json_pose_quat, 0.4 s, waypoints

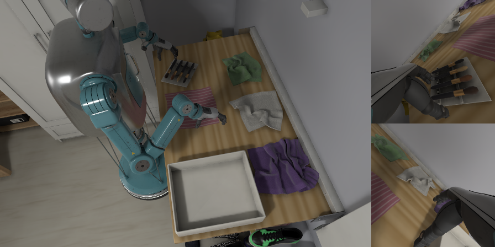R 421 -206 953, 0 0 -100, 100 0 0, 96, tips 15 -12 123, 21 106 124, 4 106 125. L 297 352 881, -1 -1 -100, -99 13 1, 77, tips 15 -1 125, 21 -93 126, 4 -93 125. Base. Camera 300 -806 1915, 1 55 -84, 98 -18 -11
{"right": {"position": [0.421, -0.206, 0.953], "rotation": [0.000, 0.707, 0.707, -0.003], "gripper": 0.096, "thumb": [0.015, -0.012, 0.123], "index": [0.021, 0.106, 0.124], "middle": [0.004, 0.106, 0.125]}, "left": {"position": [0.297, 0.352, 0.881], "rotation": [0.005, 0.659, -0.753, 0.001], "gripper": 0.077, "thumb": [0.015, -0.001, 0.125], "index": [0.021, -0.093, 0.126], "middle": [0.004, -0.093, 0.125]}, "base": [0.000, 0.000, 0.000]}

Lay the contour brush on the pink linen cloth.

{"right": {"position": [0.420, -0.210, 0.953], "rotation": [-0.001, 0.707, 0.707, -0.001]}, "left": {"position": [0.296, 0.349, 0.882], "rotation": [0.003, 0.659, -0.752, 0.000], "thumb": [0.015, -0.002, 0.124]}, "base": [-0.018, -0.060, 0.000]}
